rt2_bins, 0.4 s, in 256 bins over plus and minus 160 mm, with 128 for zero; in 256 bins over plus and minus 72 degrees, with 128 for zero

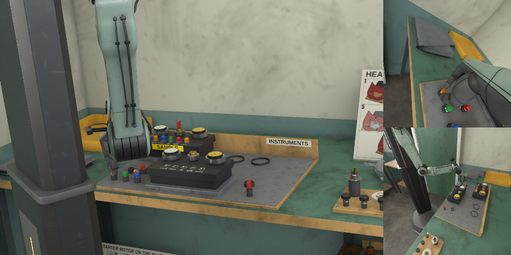R 238 532 51, 0 0 -100, 18 98 0, 6, tips 19 38 148, 21 73 150, 8 53 89, -13 48 80. Base. Camera -476 -1279 747, 47 83 -29, 85 -51 -9

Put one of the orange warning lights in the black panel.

0 127 128 127 128 128 128 254 129 130 127 129 124 127 128 128 127 128 128 127 128 128 128
